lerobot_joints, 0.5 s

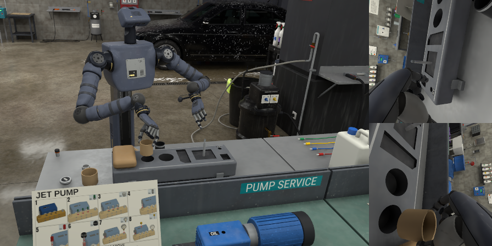R joints 38 31 -45 110 12 -83 4, 585 -179 204, 30 -47 -83, 84 54 -1, 39, tips 15 9 125, 15 81 125, 6 45 63, -10 42 56, -22 41 51. L joints 26 53 -41 126 26 -65 -4, 510 224 190, 43 35 -83, -64 77 0, 72, tips 15 12 123, 15 -106 124, 6 -44 75, -10 -40 66, -21 -39 60. Torso joints 791. Base. Camera 1794 -838 914, -74 54 -40, 57 82 4
{"right_j1.pos": 38.1, "right_j2.pos": 30.9, "right_j3.pos": -45.2, "right_j4.pos": 110.1, "right_j5.pos": 12.0, "right_j6.pos": -82.9, "right_j7.pos": 3.6, "right_grip.pos": 41, "right_thumb_x.pos": 15.2, "right_thumb_y.pos": 8.6, "right_thumb_z.pos": 124.6, "right_index_x.pos": 15.0, "right_index_y.pos": 80.7, "right_index_z.pos": 125.3, "right_middle_x.pos": 6.2, "right_middle_y.pos": 45.3, "right_middle_z.pos": 62.7, "right_ring_x.pos": -10.1, "right_ring_y.pos": 42.2, "right_ring_z.pos": 56.3, "right_little_x.pos": -21.7, "right_little_y.pos": 41.5, "right_little_z.pos": 51.2, "left_j1.pos": 25.9, "left_j2.pos": 52.9, "left_j3.pos": -41.3, "left_j4.pos": 126.0, "left_j5.pos": 25.7, "left_j6.pos": -64.6, "left_j7.pos": -3.8, "left_grip.pos": 75, "left_thumb_x.pos": 15.1, "left_thumb_y.pos": 12.3, "left_thumb_z.pos": 123.0, "left_index_x.pos": 15.3, "left_index_y.pos": -105.6, "left_index_z.pos": 123.7, "left_middle_x.pos": 6.0, "left_middle_y.pos": -43.8, "left_middle_z.pos": 74.6, "left_ring_x.pos": -9.7, "left_ring_y.pos": -40.2, "left_ring_z.pos": 66.3, "left_little_x.pos": -21.4, "left_little_y.pos": -39.1, "left_little_z.pos": 59.8, "t1.pos": 791.1, "forward.pos": 0.0, "left.pos": 0.0, "turn_left.pos": 0.0}

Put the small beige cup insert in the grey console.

{"right_j1.pos": 34.7, "right_j2.pos": 31.2, "right_j3.pos": -46.6, "right_j4.pos": 109.9, "right_j5.pos": 10.2, "right_j6.pos": -77.9, "right_j7.pos": 3.8, "right_grip.pos": 25, "right_thumb_x.pos": 16.3, "right_thumb_y.pos": 35.9, "right_thumb_z.pos": 120.7, "right_index_x.pos": 17.4, "right_index_y.pos": 54.1, "right_index_z.pos": 119.8, "right_middle_x.pos": 6.2, "right_middle_y.pos": 45.4, "right_middle_z.pos": 62.6, "right_ring_x.pos": -10.6, "right_ring_y.pos": 41.7, "right_ring_z.pos": 56.8, "right_little_x.pos": -21.3, "right_little_y.pos": 41.2, "right_little_z.pos": 51.8, "left_j1.pos": 25.9, "left_j2.pos": 53.0, "left_j3.pos": -41.3, "left_j4.pos": 126.0, "left_j5.pos": 25.7, "left_j6.pos": -64.6, "left_j7.pos": -3.8, "left_grip.pos": 75, "left_thumb_x.pos": 15.0, "left_thumb_y.pos": 11.9, "left_thumb_z.pos": 123.1, "left_index_x.pos": 15.6, "left_index_y.pos": -105.7, "left_index_z.pos": 124.2, "left_middle_x.pos": 5.9, "left_middle_y.pos": -43.2, "left_middle_z.pos": 75.1, "left_ring_x.pos": -9.8, "left_ring_y.pos": -40.5, "left_ring_z.pos": 66.4, "left_little_x.pos": -21.3, "left_little_y.pos": -39.6, "left_little_z.pos": 60.7, "t1.pos": 791.2, "forward.pos": 0.0, "left.pos": 0.0, "turn_left.pos": 0.0}
